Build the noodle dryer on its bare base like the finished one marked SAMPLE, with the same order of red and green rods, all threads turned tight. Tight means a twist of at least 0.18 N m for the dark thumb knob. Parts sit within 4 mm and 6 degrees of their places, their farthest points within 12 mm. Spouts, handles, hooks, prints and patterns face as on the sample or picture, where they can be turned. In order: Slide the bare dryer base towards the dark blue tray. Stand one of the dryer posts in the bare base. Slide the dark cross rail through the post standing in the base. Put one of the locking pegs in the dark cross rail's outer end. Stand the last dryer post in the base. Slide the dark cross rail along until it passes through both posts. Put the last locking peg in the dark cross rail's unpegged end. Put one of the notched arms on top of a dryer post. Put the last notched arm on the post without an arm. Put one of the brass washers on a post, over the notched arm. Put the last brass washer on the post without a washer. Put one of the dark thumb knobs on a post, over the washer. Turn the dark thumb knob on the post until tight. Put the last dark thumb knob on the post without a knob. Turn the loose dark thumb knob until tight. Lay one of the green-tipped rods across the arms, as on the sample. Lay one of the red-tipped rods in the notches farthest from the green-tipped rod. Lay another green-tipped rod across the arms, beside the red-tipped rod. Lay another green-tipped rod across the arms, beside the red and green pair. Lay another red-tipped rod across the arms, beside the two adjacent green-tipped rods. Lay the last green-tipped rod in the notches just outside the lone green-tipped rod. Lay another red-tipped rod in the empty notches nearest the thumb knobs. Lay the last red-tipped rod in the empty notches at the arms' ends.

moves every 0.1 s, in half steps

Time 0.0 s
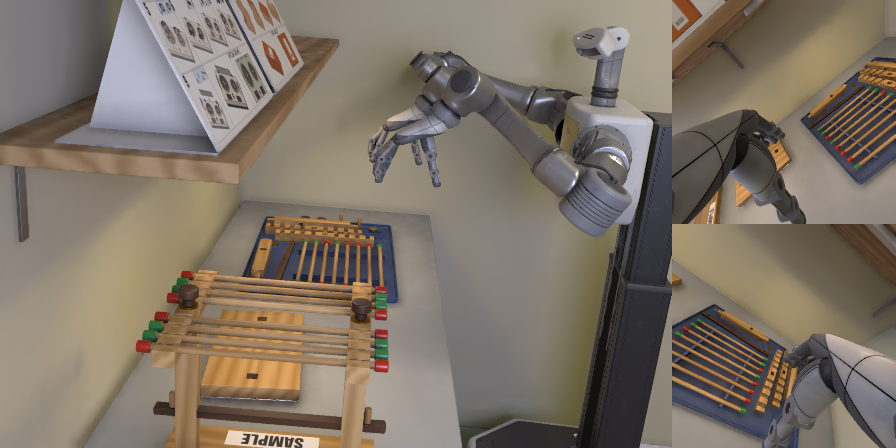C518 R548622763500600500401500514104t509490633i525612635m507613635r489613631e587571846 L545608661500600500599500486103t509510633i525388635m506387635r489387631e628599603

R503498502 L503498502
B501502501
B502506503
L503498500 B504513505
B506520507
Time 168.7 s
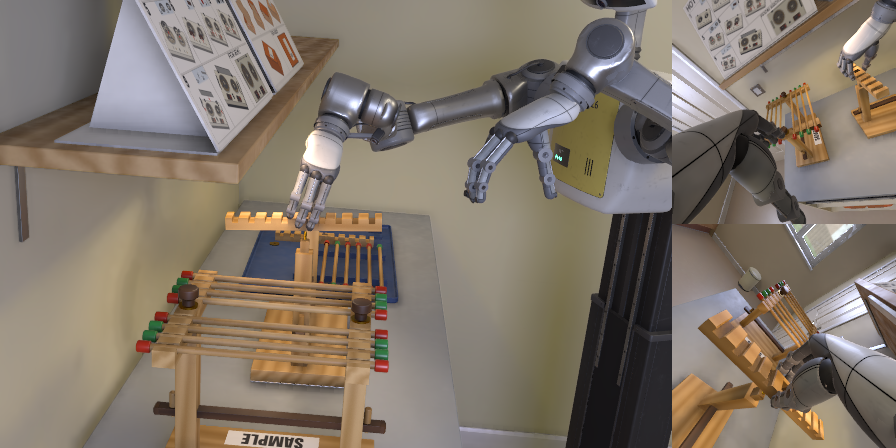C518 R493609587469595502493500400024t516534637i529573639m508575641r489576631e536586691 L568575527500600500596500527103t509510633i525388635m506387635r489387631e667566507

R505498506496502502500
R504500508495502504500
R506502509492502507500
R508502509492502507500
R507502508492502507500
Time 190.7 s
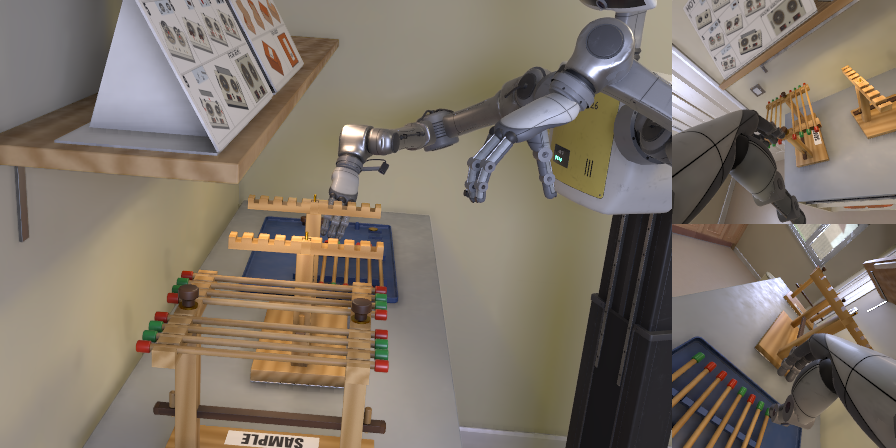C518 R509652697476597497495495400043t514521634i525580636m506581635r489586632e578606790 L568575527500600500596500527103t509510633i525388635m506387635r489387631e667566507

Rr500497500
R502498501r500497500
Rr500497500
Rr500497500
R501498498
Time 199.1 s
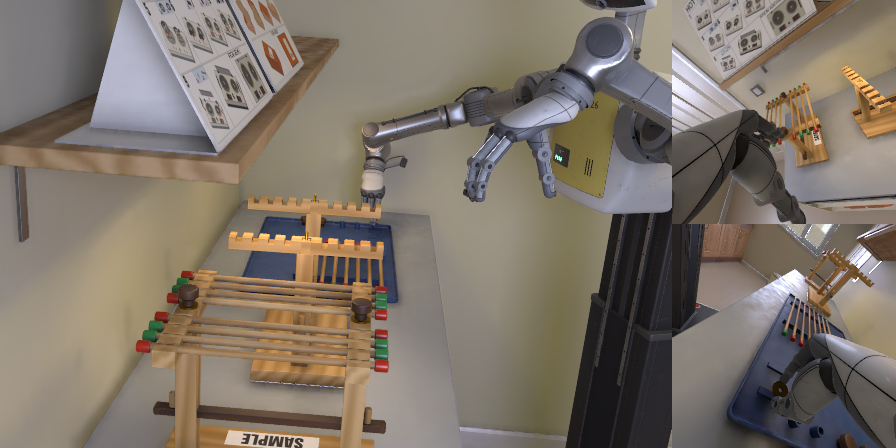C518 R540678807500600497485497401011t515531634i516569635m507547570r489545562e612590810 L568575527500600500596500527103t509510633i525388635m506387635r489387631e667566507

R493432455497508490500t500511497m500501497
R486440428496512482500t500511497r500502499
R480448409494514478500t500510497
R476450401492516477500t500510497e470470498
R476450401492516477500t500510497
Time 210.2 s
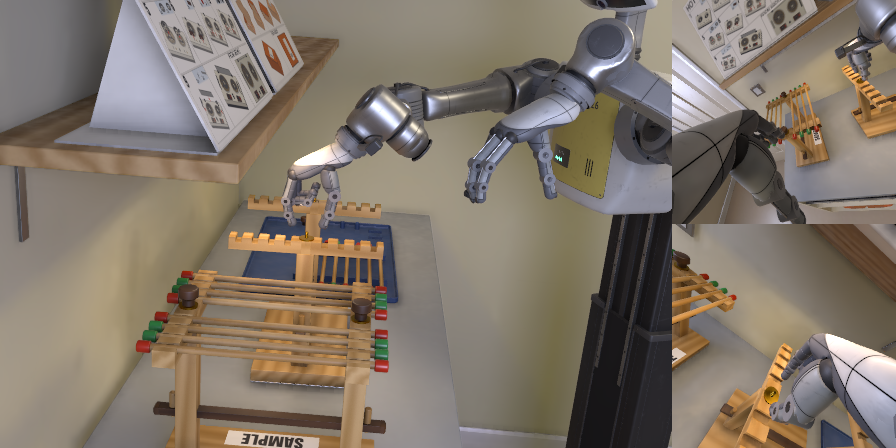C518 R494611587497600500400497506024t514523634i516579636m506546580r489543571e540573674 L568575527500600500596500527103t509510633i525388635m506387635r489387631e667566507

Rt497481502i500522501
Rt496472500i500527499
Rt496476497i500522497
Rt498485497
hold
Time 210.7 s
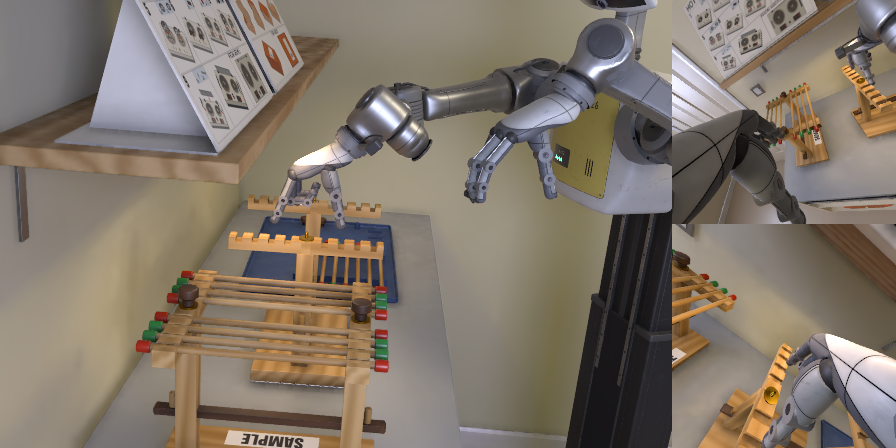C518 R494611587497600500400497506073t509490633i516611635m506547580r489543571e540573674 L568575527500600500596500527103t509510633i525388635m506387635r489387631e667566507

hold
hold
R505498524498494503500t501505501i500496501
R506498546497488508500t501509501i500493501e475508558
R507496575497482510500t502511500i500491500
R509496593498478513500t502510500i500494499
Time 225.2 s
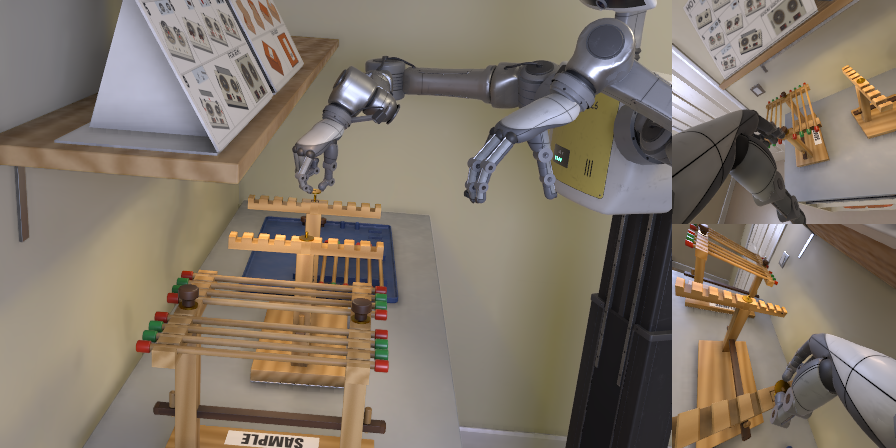C518 R496614648500600500428500431009t517533623i518569623m507548568r489546560e536568752 L568575527500600500596500527103t509510633i525388635m506387635r489387631e667566507

Rt499508497
Rt499508497
Rt499508497
R501500506t499508497
Rt499508497
Rt499508498
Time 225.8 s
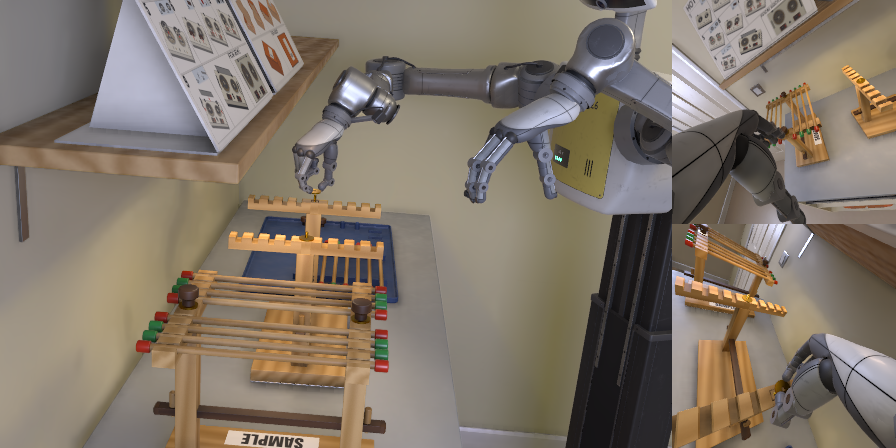C518 R496614648500600500428500431009t517533622i518569623m507548568r489546560e537568753 L568575527500600500596500527103t509510633i525388635m506387635r489387631e667566507

Rt499508498
Rt499508497
Rt499508497
R504502505t499508497
R505504506t499508497
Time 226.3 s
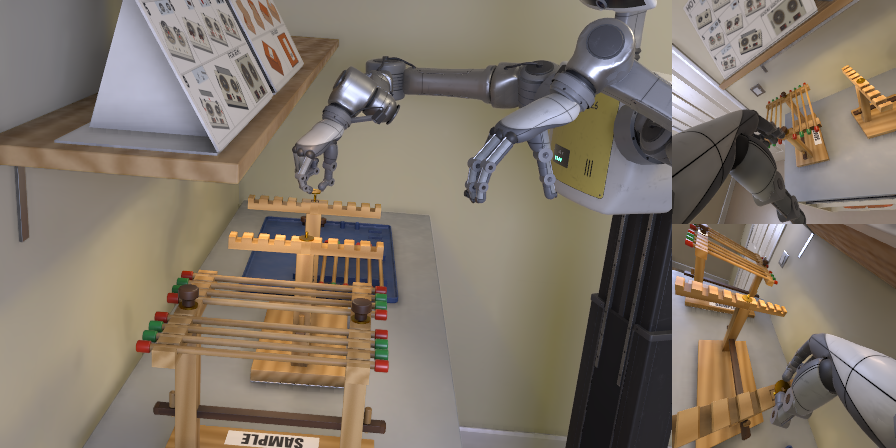C518 R496615648500600500428500431009t517533622i518569623m507548568r489546560e537568753 L568575527500600500596500527103t509510633i525388635m506387635r489387631e667566507

R506506505t499508497
R505504504t498508497
R503504502t498508498
R500504503t498508498
R500504503t498508498
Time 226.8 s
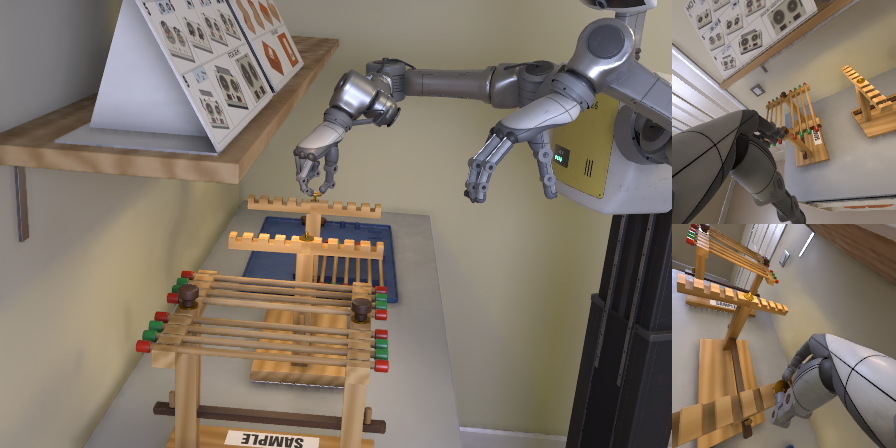C518 R496616648500600500428500431009t517533622i518569623m507548568r489546560e537569753 L568575527500600500596500527103t509510633i525388635m506387635r489387631e667566507

Rt498508497
Rt498508497
Rt498508497i502492497
Rt498508497
Rt498508497
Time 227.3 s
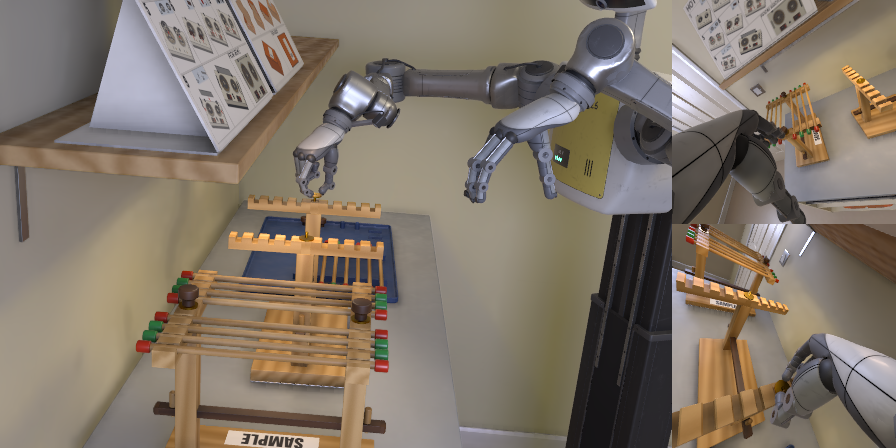C518 R496617648500600500428500431009t517533622i518569624m507548568r489546560e537569753 L568575527500600500596500527103t509510633i525388635m506387635r489387631e667566507

Rt498508497
Rt498508497
Rt498508498
Rt498508498
Rt498508498
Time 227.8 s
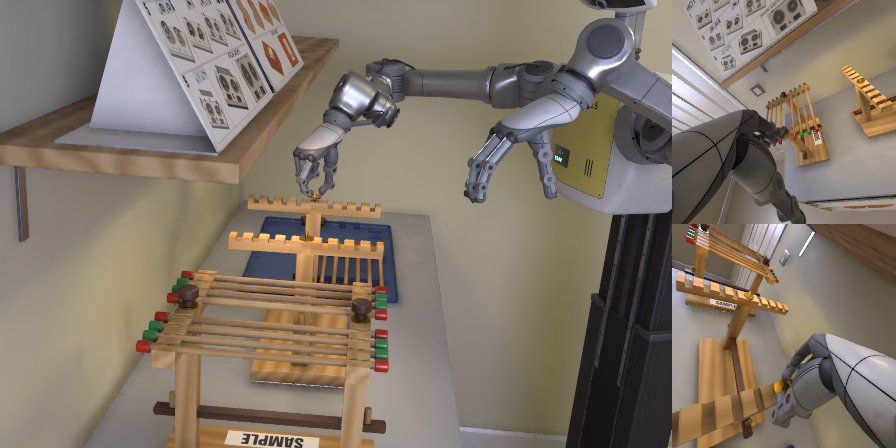C518 R496617648500600500428500431009t517533622i519569624m507548568r489546560e537569753 L568575527500600500596500527103t509510633i525388635m506387635r489387631e667566507

R503502502t498508497
R502508504t498508497
R502510504t498508497
R502508504t498508497
R503504502t498508497
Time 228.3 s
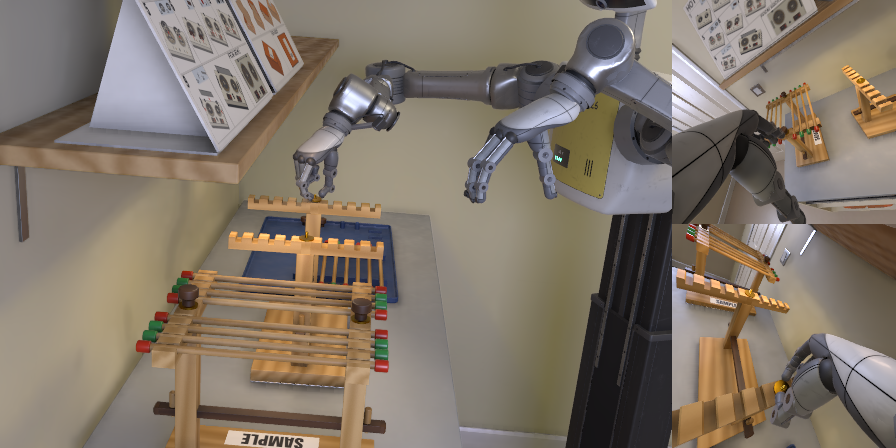C518 R496618649500600500428500431009t517533622i519569624m507548568r489546560e537571753 L568575527500600500596500527103t509510633i525388635m506387635r489387631e667566507

Rt498508497
Rt498508497
Rt498508497
Rt498508498
Rt498508498
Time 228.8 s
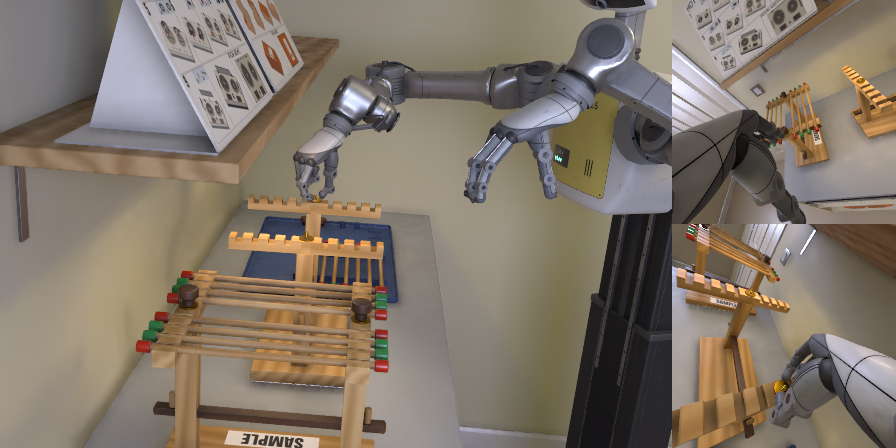C518 R496619648500600500428500431009t517533622i519569624m507548568r489546560e537571753 L568575527500600500596500527103t509510633i525388635m506387635r489387631e667566507

Rt498508497
Rt499508497
Rt499506498i500494498
R500498503t499502499i500498499
Rt500499500i500501500
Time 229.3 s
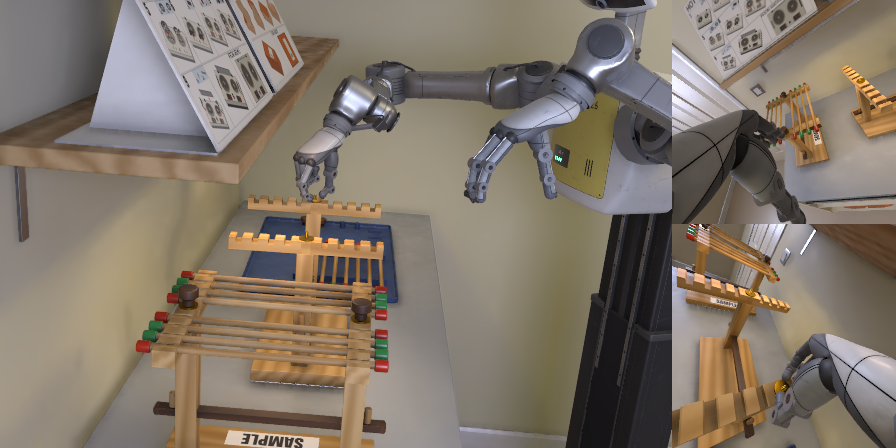C518 R496619648500600500428500431009t517533622i519569624m507548568r489546560e537571753 L568575527500600500596500527103t509510633i525388635m506387635r489387631e667566507

hold
Rt500499500
Rt499496500i499504500m500499504r500498504
Rt499493500i499507500m500498508r500497507
Rt499492500i499507500m500498508r500498508
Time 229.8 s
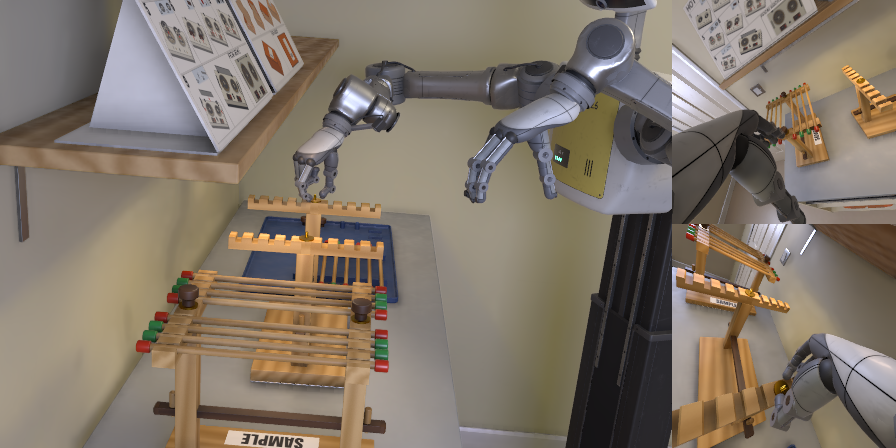C518 R496619648500600500428500431013t516530622i518572624m507548570r489545562e537571753 L568575527500600500596500527103t509510633i525388635m506387635r489387631e667566507

Rm500500507r500499506
Ri499502500r500500504
Rm500501503
hold
R502494504r500500501
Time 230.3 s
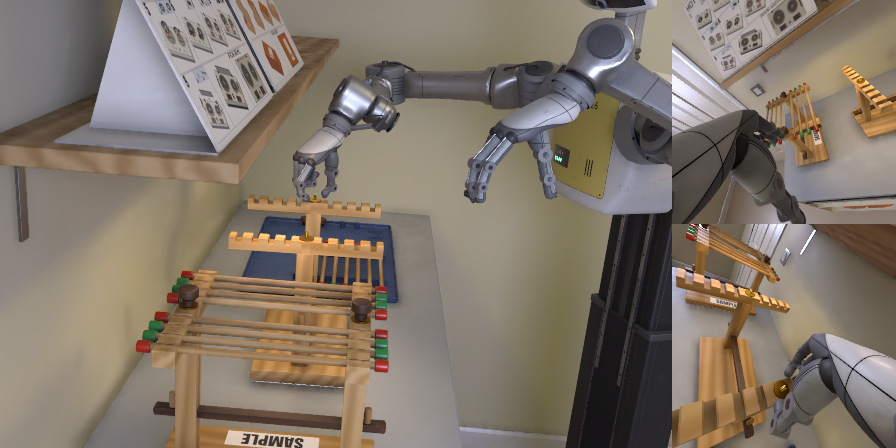C518 R496619648500600500428500431023t515524622i517578624m507547580r489543571e537571753 L568575527500600500596500527103t509510633i525388635m506387635r489387631e667566507

R504482505e498486499
R503470510e499476502
R505480534502504501500e507478520
R508500560503508500500e518490540
R503518584504510498500
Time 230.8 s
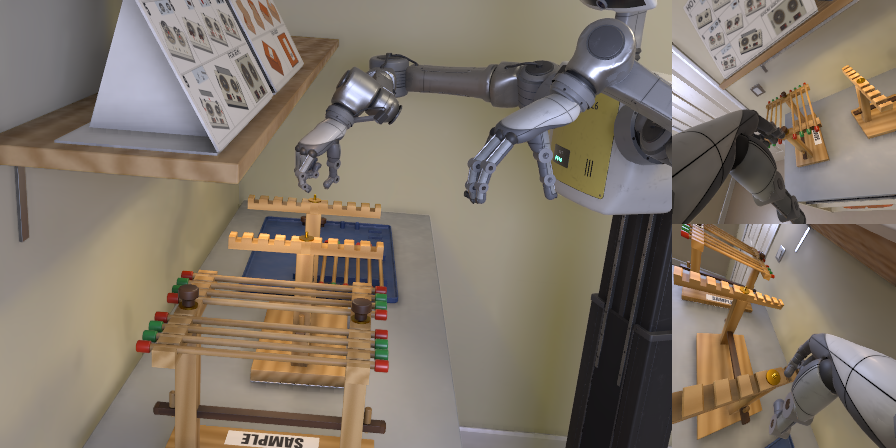C518 R497616657500600502425501434023t515524622i517578624m507547580r489543571e539566758 L568575527500600500596500527103t509510633i525388635m506387635r489387631e667566507

R496532594504512498500
R487546592503514500500
R482556586500512500500
R484562583499508502500
R490566582498504503500
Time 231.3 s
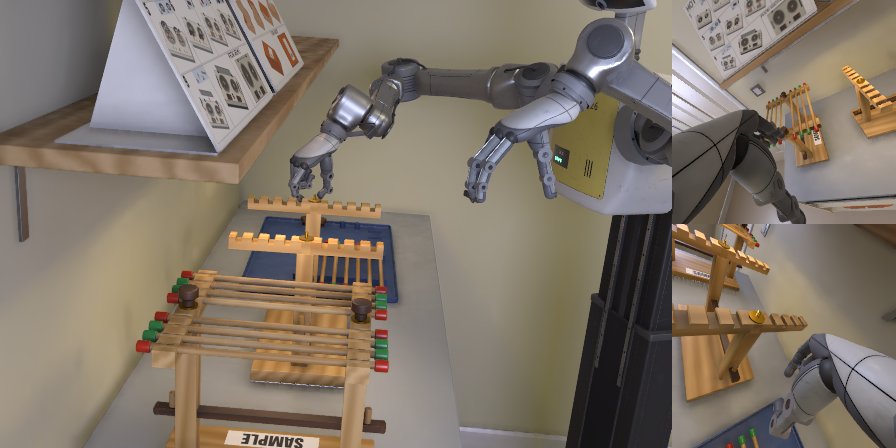C518 R493630679500600502419501441023t515524622i517578624m507547580r489543571e549571774 L568575527500600500596500527103t509510633i525388635m506387635r489387631e667566507

R499570579
R503572574498498503500
R505570568497498500500e536514536
R503564560498498499500
R504550545498498499500
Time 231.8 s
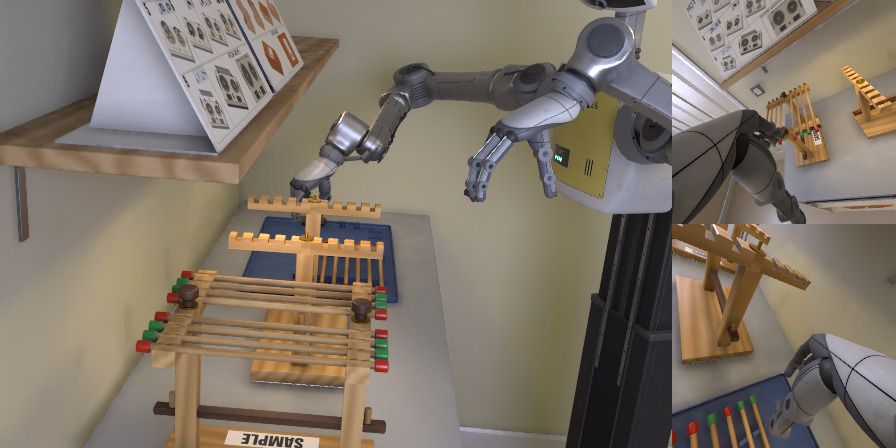C518 R493648697499600501420500440023t515524622i517578624m507547580r489543571e559575785 L568575527500600500596500527103t509510633i525388635m506387635r489387631e667566507

R504540532
R504520518
hold
R502498501
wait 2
Rt499498503i500504504m500500505r500500501
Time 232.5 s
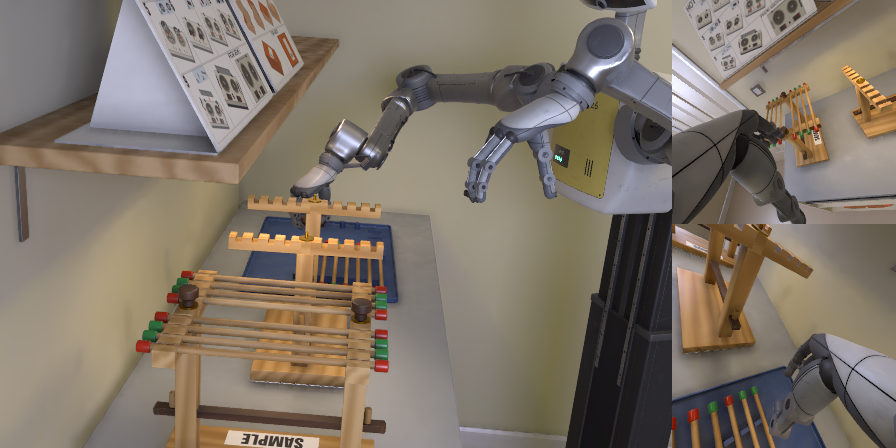C518 R493652700499600500420500440023t515524622i517578624m507547580r489543571e561577787 L568575527500600500596500527103t509510633i525388635m506387635r489387631e667566507

Rt497489510i502515511m499501522r500498514
Rt495476512i502527511m498523544r499508539
Rt495473507i505524506m500558547r497548556
Rt496479500i506517500m501560529r499567543
Ri506507499r501557517
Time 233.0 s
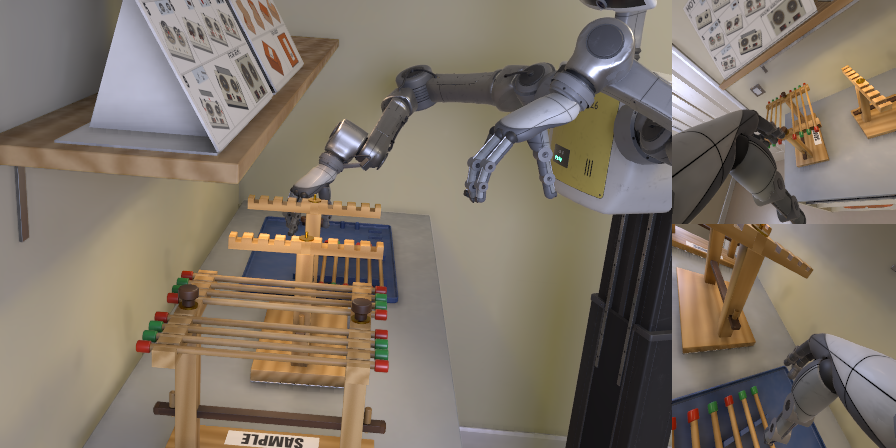C518 R493652700499600500420500440092t509495634i522609636m506597635r487585632e561577787 L568575527500600500596500527103t509510633i525388635m506387635r489387631e667566507

Rt499495499i503503499m501516500r501526500
Rr501509498
R504498505t501505501i500498501m500497500r500501499
R502502521t501509501i500495501m500492500r500496500
R500506540500502500500t502511501i500491501m500489500r500492500
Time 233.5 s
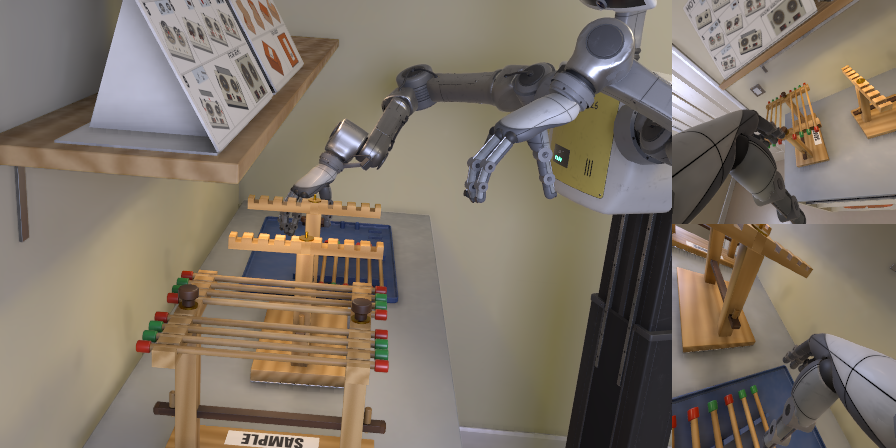C518 R494652702499600500420500440097t510495634i525610636m507608635r489610631e562576788 L568575527500600500596500527103t509510633i525388635m506387635r489387631e667566507

R498510563500504500500t502510500i500490500m500489500r500490500
R497512585500506500500t502509500i500490500m500489500r500490500
R498516598500506500500t502509500i500491500m500490500r500489500
R498518605500506500500t502509500i500490500m500490500r500489500
R495518608500506500500t502510500i500491500m500490500r500489500
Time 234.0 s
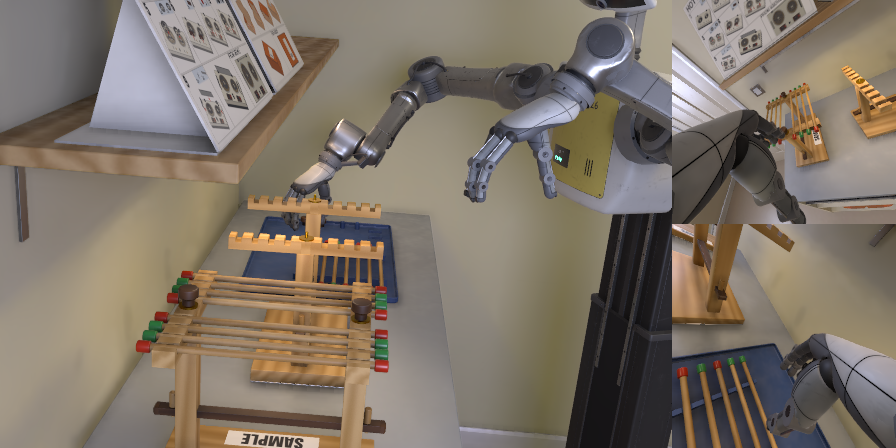C518 R492656723499600500417500444065t512511634i525593636m506591635r489593631e571571796 L568575527500600500596500527103t509510633i525388635m506387635r489387631e667566507

R495518608500506500500t501509500i500491500m500489500r500490500
R498518608500508500500t501509500i500490500m500495500
R498518608500508500500t500502500i500495500m500495500r500495500
R497518609500508500500t500503500i500495500r500496500e512470507 Le496502499
R495516608500506500500t500502499i500496499e505470504 Le494502498
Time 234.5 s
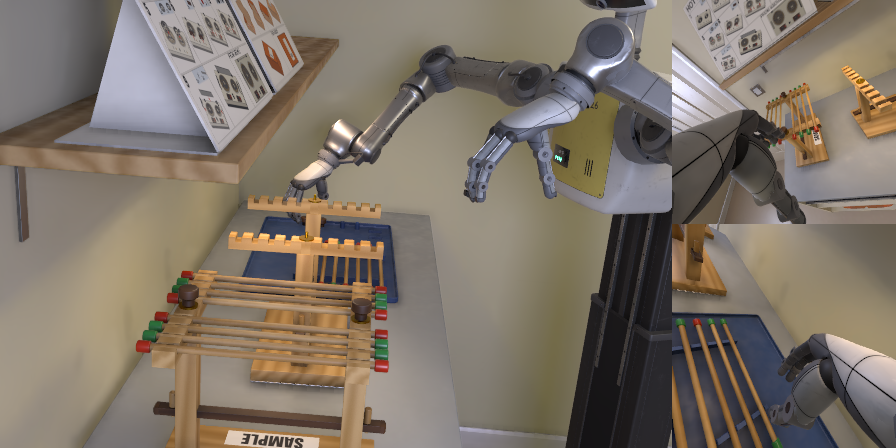C518 R491661752500600500414500449044t514520634i525581636m506580635r489581631e578564800 L568575527500600500596500527103t509510633i525388635m506387635r489387631e667566507

R495516605500506500500t501513498i500491498m500496499r500498500e503474500
R496518606500508500500t500501500i500499500m500499500e492476494
R496516604503508500500m500501500e495490496
R495512598503506500500
R499518596501506498500m500501500
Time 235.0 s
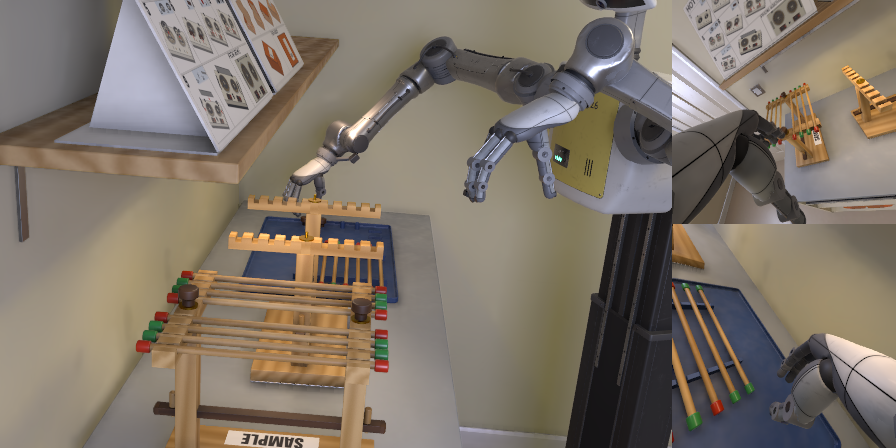C518 R489666779500600500411500454039t514523634i525578636m506579635r489579631e579560800 L568575527500600500596500527103t509510633i525388635m506387635r489387631e667567507

R498516600500506500500
R499518606501506498500
R497518609501506498500
R497518602500506500500
R497516592502506501500
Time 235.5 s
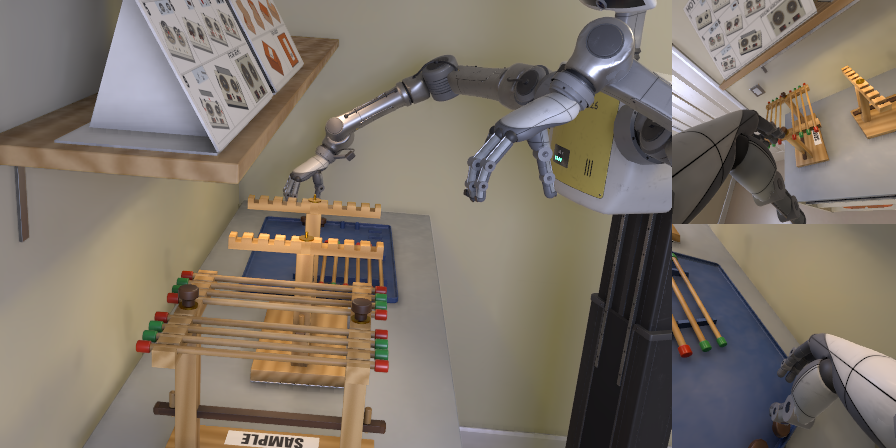C518 R488671807500600499409500459040t514523634i525578636m506579635r489579631e581572801 L568575527500600500596500527103t509510633i525388635m506387635r489387631e667567507

R498510578502506501500
R499506559
R502504534
R502500514
hold
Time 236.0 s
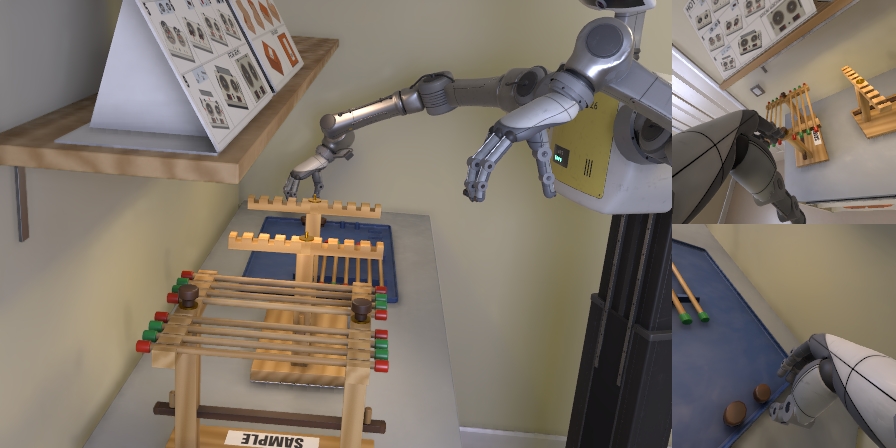C518 R487673820500600499408499462040t514523634i525578636m506579635r489579631e578581799 L568575527500600500596500527103t509510633i525388635m506387635r489387631e667567507

hold
hold
hold
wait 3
R504496495
Re492492497
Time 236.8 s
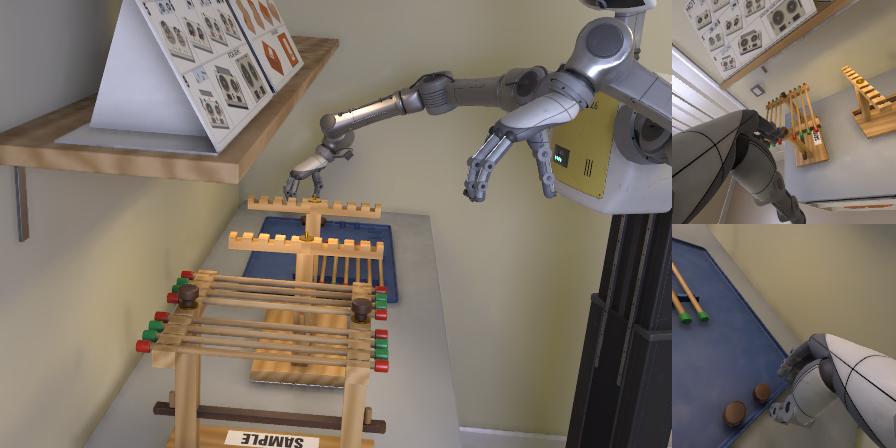C518 R487673820500600500408500462040t514523634i525578636m506579635r489579631e578581799 L568575527500600500596500527103t509510633i525388635m506387635r489387631e667567507

hold
hold
R502498497
hold
R506504492500502500500
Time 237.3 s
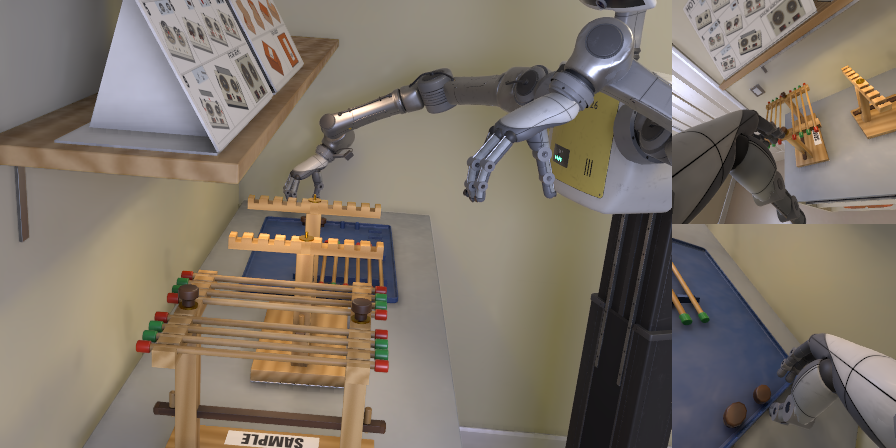C518 R487673819500600500408500462040t514523634i525578636m506579635r489579631e578580799 L568575527500600500596500527103t509510633i525388635m506387635r489387631e667566507

R509518484
R510524483
R509524484
R506522492
R505520496
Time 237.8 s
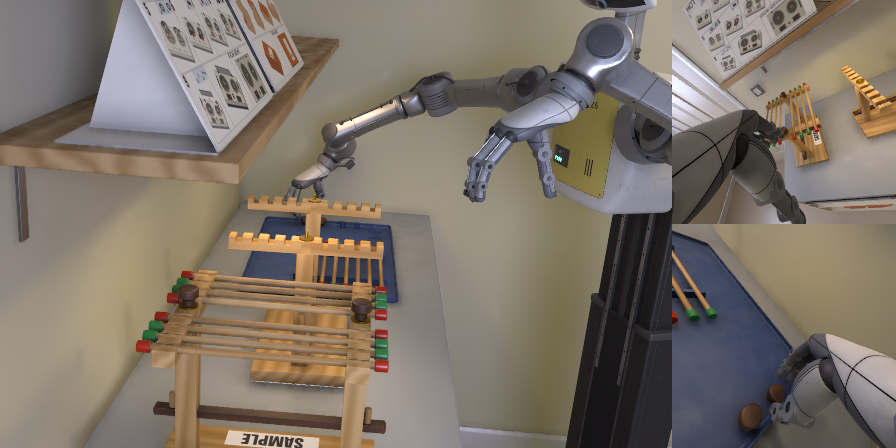C518 R489680816500600500407500463040t514523634i525578636m506579635r489579631e579582799 L568575527500600500596500527103t509510633i525388635m506387635r489387631e667566507

R503516500
R501514498501500498500
R501510498
R503502500
hold
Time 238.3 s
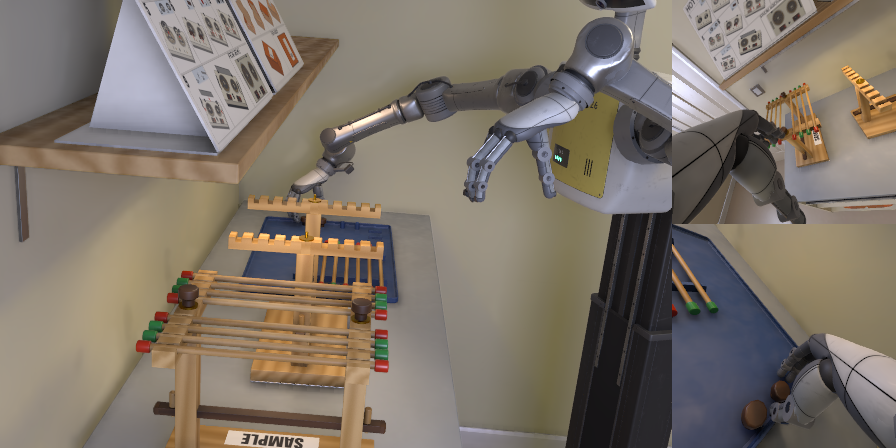C518 R489683816501600500407501463040t514523634i525578636m506579635r489579631e577585797 L568575527500600500596500527103t509510633i525388635m506387635r489387631e667566507

hold
Ri500499500r500499500
Rt501504500i500495500m500496500r500496500
Rt501505500i500494500m500495500r500495500
Ri500494500m500495500r500495500
Rt501504500i500494500m500495500r500495500
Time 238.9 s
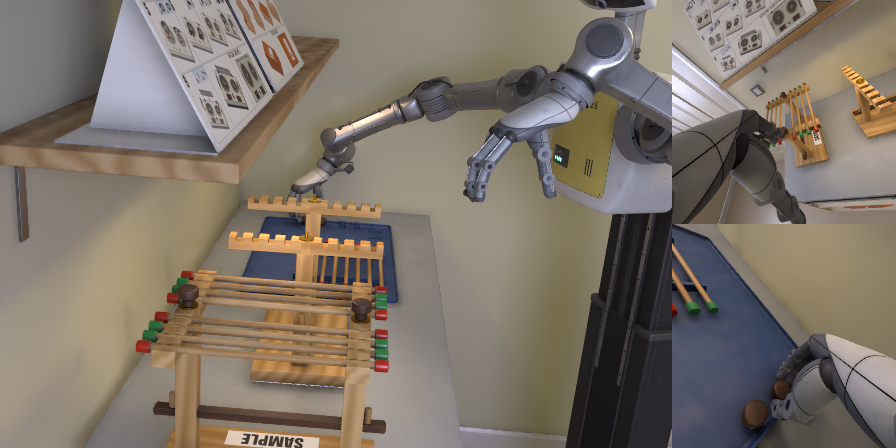C518 R489683816501600500407501463029t515528634i525571636m506574635r489574631e578585797 L568575527500600500596500527103t509510633i525388635m506387635r489387631e667566507

Rt501504500i500494500m500495500r500495500
Ri500494500m500495500r500495500
Rt500499500i500498499m500495500r500495500
Rm500495500r500495500
Rt501505499i500496499m500500499r500494500
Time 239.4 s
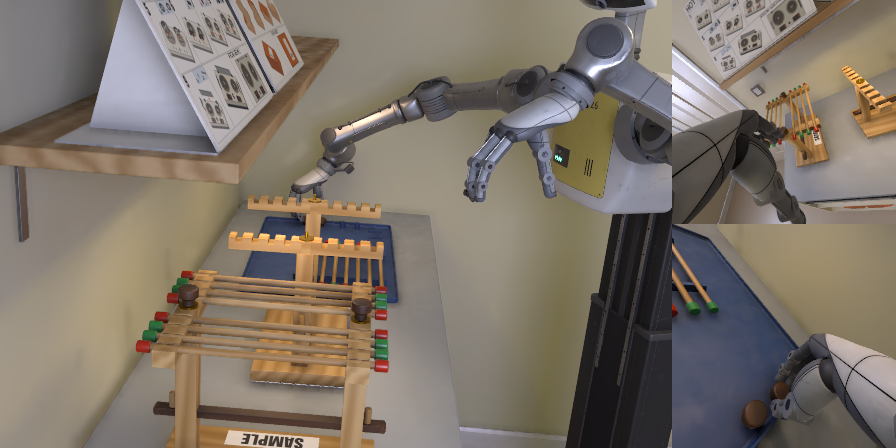C518 R489683816501600500407501463024t515527634i525567635m506567636r489565632e578585798 L568575527500600500596500527103t509510633i525388635m506387635r489387631e667566507

Rt501512498i499493499m500500499r500495500
Rt501511498i499494499
Rt501511498i499494498m500498499
Rt501510498i499493498m500497499
Rt501510498
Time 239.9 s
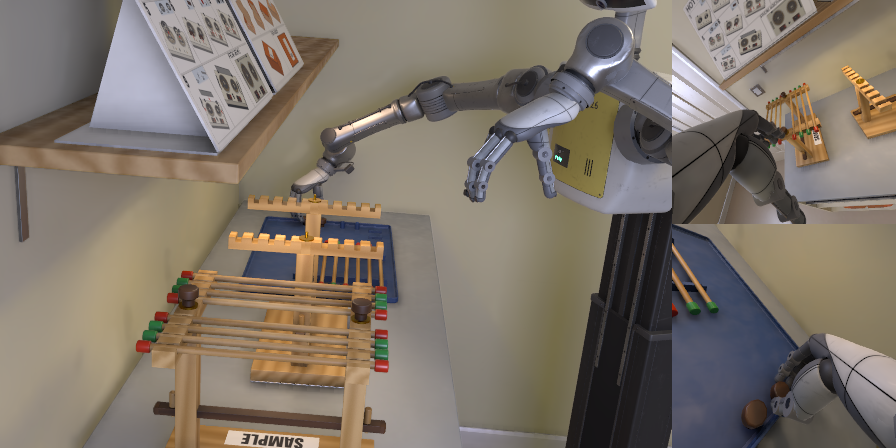C518 R489683816501600500407501463021t515530634i525566636m507569635r489561632e578585798 L568575527500600500596500527103t509510633i525388635m506387635r489387631e667566507

Rt501510497
Rt501511497
hold
R503488500t501511497i499492497
R503470500t501511497
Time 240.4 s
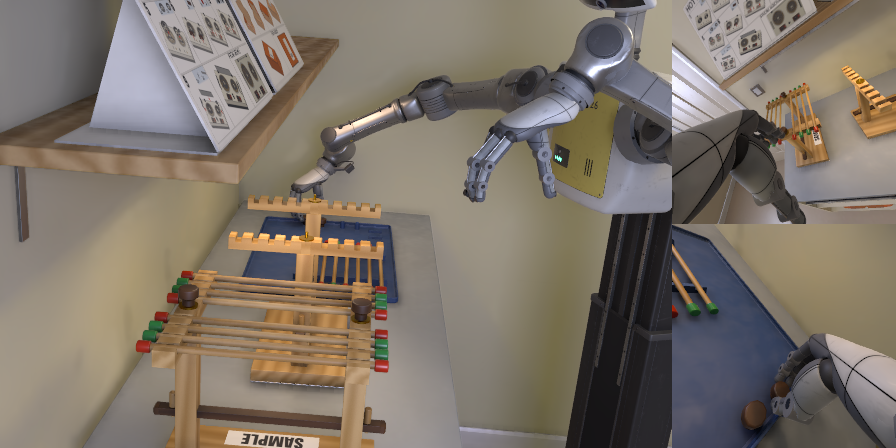C518 R489681816501600500407501462021t515530634i525566636m507569635r489561632e578584798 L568575527500600500596500527103t509510633i525388635m506387635r489387631e667566507

R500452493t501511497i499491497
R498442479499496502500t501512497
R493452452499492502500t501512497
R487474423500488500500t501512497
R481492404500484500500t501513497m500497499e480482490
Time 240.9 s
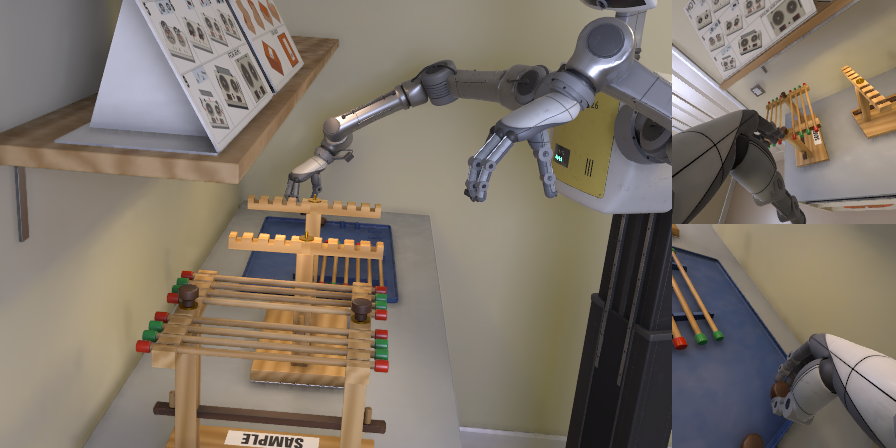C518 R487672804500600500410500456021t515530634i525566635m507569635r489561632e580574801 L568575527500600500596500528103t509510633i525388635m506387635r489387631e667566507

R478498397500482500500t501513497
R478500397500482500500t501513497i498491497
R480500399499482502500t501513497i498490497
R483498405499484502500t501513497m500496499
R485498412499486502500t501514497
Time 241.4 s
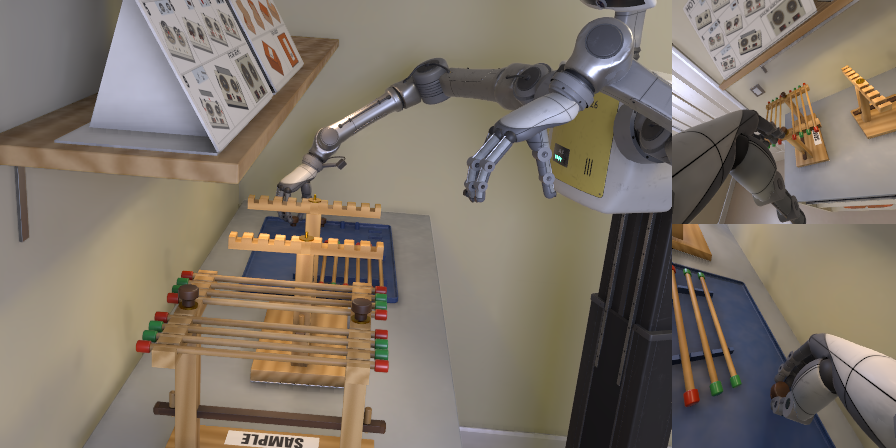C518 R481672779500600500418500443021t515530634i525566636m507568635r489561632e574573797 L568575527500600500596500527103t509510633i525388635m506387635r489387631e667566507

R487500426500488500500t501514497e473502480
R488500442500490500500t501514497e474504481
R493498465500494500500t501514496e482504487
R498498486t501514496
Rt501514496
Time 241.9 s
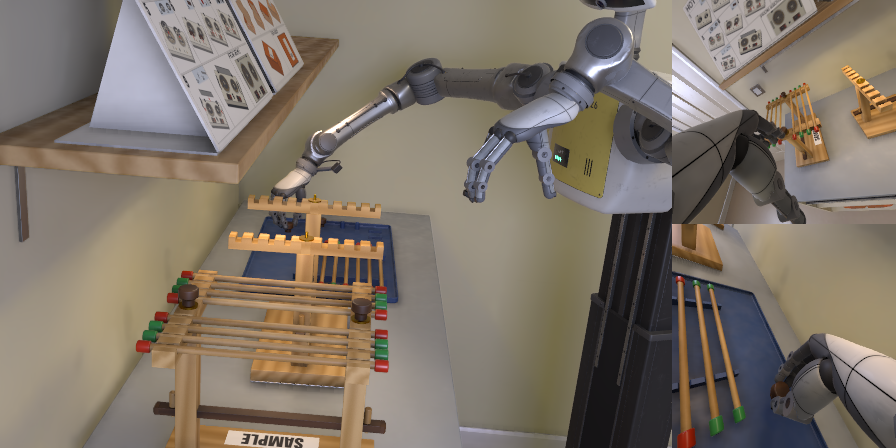C518 R478672768500600500421500438021t515531634i525566636m507569636r489561632e569573794 L568575527500600500596500527103t509510633i525388635m506387635r489387631e667566507

R504498501t501514496
Rt501514496
Rt501513496
Rt501513496
Rt501513496
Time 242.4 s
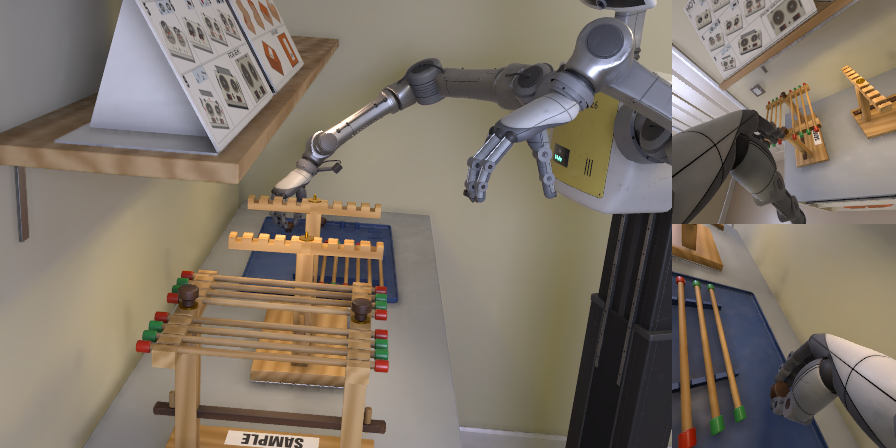C518 R478672768500600500421500438021t515530634i525566636m507569636r489561632e569573794 L568575527500600500596500527103t509510633i525388635m506387635r489387631e667566507

Rt501514497 B499504499
Rt501513497 B499511496
Rt501513497 B498519493
Rt501514496 B497527491
Rt501514497 B496534489
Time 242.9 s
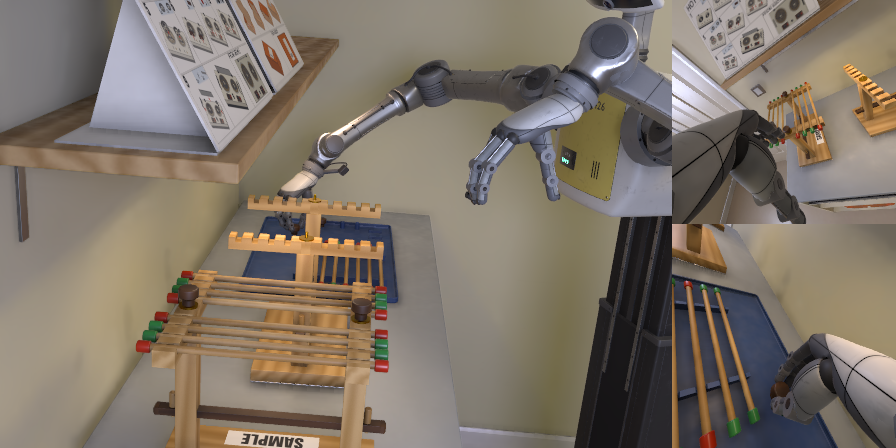C518 R484673764500600500420500440021t515530634i525566636m507568636r489561632e574573789 L568575522500600500597500525103t509510633i525388635m506387635r489387631e667567501

Rt501514497 B495540486
Rt501514496 B494546484
Rt501514496 B494553482
Rt501514496 B494558481
Rt501513496i499489496 B493562479
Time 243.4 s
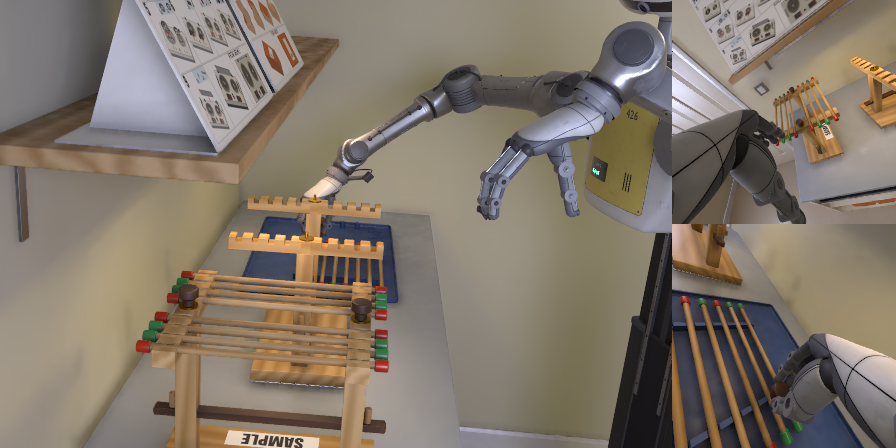C518 R499673752500600500417500445021t515530634i525566636m507569636r489561632e591573770 L569575505500600500598500520103t509510633i525388635m506387635r489387631e666566477

Rt501513496 B493566478
Rt501513497 B493569476
Rt501514497i498490497 B493571476
Rt501514497 B492573475
Rt501514497 B492574475
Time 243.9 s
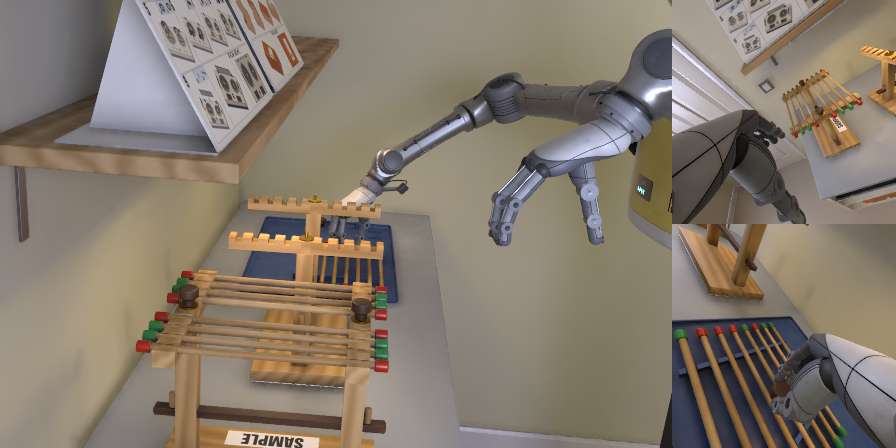C518 R522672729500600500412500453021t515530634i525565636m507568635r489561632e613573742 L568575476500600500599500510103t509510633i525388635m506387635r489387631e663566443

Rt501514497 B492574475
Rt501514496 B492573476
Rt501514496 B492571476
B493568477
B493565478
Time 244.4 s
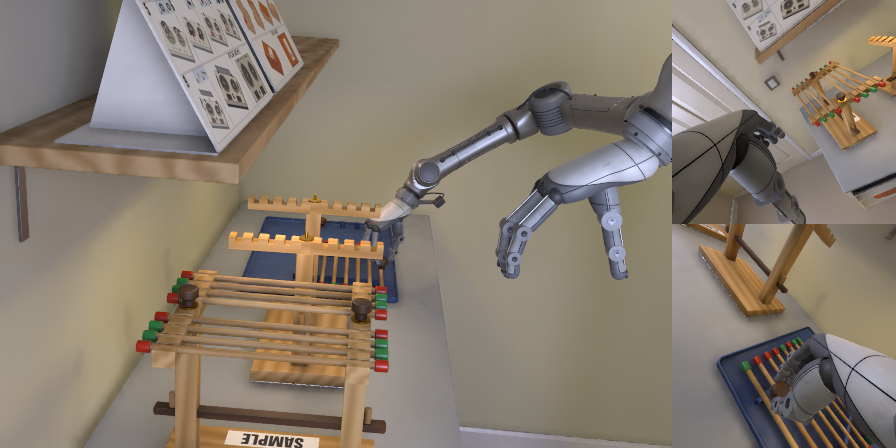C518 R540672708500600500408500460021t515530634i525565636m507568635r489561632e634573710 L566575452500600500600500503103t509510633i525388635m506387635r489387631e656566408

B494561479
B494556480
B494551482
B494546485
B496539487
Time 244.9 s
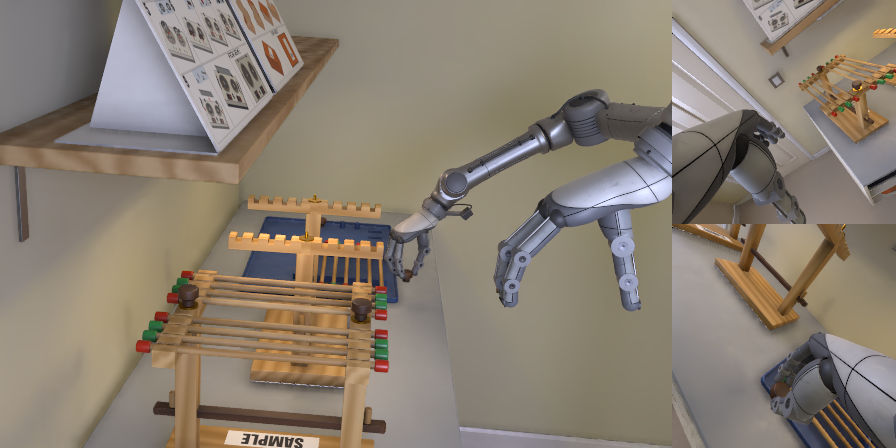C518 R554672687500600500406500467021t515530634i525565636m507568635r489561632e647573685 L562575431500600500600500495103t509510633i525388635m506387635r489387631e649566382

B497532489
B497525492
B497518494
B499509497
hold
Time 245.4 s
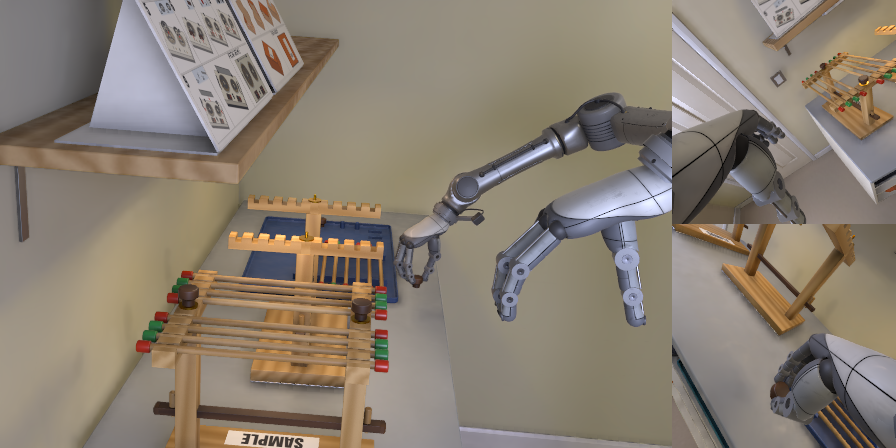C518 R558672680500600500405500469021t515530634i525565636m507568635r489561632e652573674 L560575423500600500600500493103t509510633i525388635m506387635r489387631e646566372

R502500504
hold
hold
hold
hold
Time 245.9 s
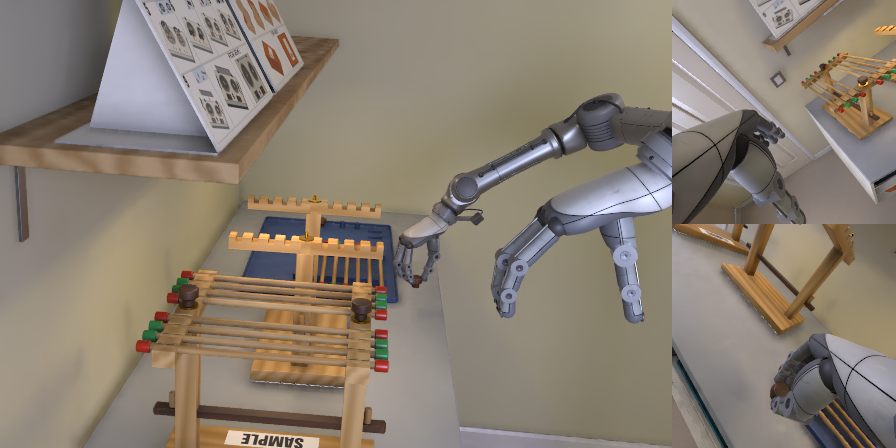C518 R558672681500600500405500469021t515530634i525565636m507568635r489561632e652573675 L560575424500600500600500493103t509510633i525388635m506387635r489387631e646566372

hold
hold
hold
R499484484498496499500
R496468465497494498500
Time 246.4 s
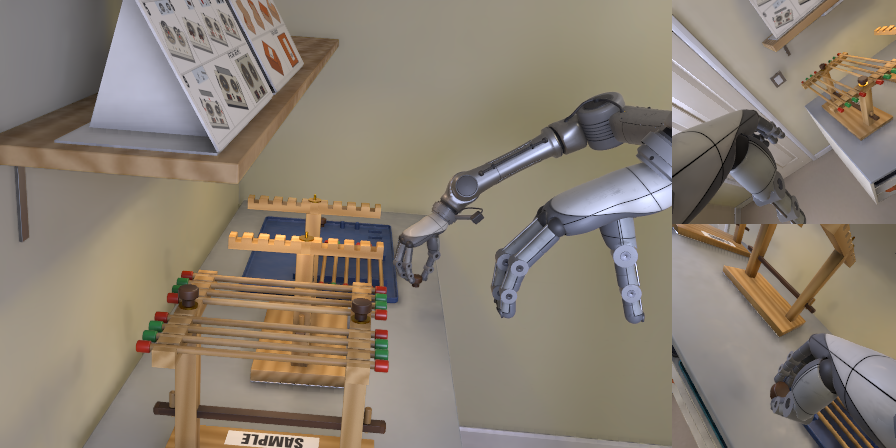C518 R558671680500600500405500468021t515530634i525565636m507568635r489561632e652572675 L560575425500600500600500493103t509510633i525388635m506387635r489387631e646566372

R493450445496490499500
R490438433494488498500
R488430422494484495500
R485426415494484495500
R483426411494482495500e482468494 Le497500500
